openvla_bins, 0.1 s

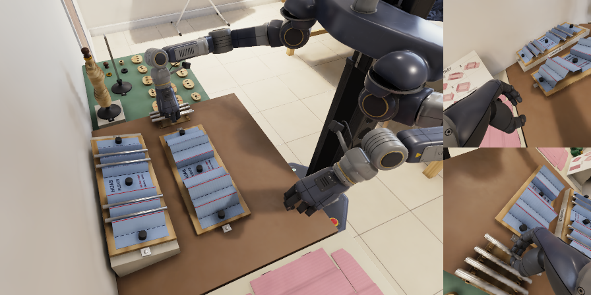R -194 -130 1124, -12 43 90, 38 85 -36, 8, tips 16 37 123, 23 60 125, 6 59 124, -10 42 56, -22 42 51. L 194 136 714, -14 57 81, 92 -24 32, 27, tips 15 -26 124, 23 -68 125, 7 -68 125, -10 -40 66, -21 -39 60. Base. Camera 790, -1 -67 -74

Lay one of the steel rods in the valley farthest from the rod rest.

133 127 111 124 129 127 0 128 128 128 128 128 128 128 128 128 128 128 128 128 128 128 128 128 128 128 128 128 72 128 128 128 128 128 128 128 128 128 128 128 128 128 128 128 128 128 128
